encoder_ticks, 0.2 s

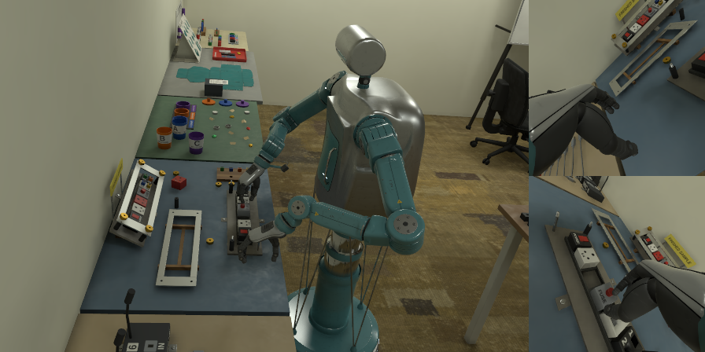R joints 44 32 -75 117 17 -70 51, 396 -43 71, 0 0 -100, 87 49 0, 12, tips 15 28 125, 15 66 126, 7 44 74. L joints -16 66 0 129 35 -58 43, 381 359 122, 0 0 -100, -100 1 0, 73, tips 15 -3 124, 21 -91 126, 4 -91 125. Torso joints 348. Base. Camera 528 1460 1023, -11 -87 -49, -99 7 9
2552,2410,1193,3377,2245,1250,2631,12,15,28,125,15,66,126,7,44,74,1868,2805,2045,3519,2442,1390,2533,73,15,-3,124,21,-91,126,4,-91,125,348,0,0,2048

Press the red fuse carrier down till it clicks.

2567,2412,1204,3399,2269,1223,2625,14,15,28,125,15,71,127,7,44,74,1867,2805,2046,3520,2442,1389,2534,73,16,-3,124,21,-91,126,4,-90,125,348,0,0,2048
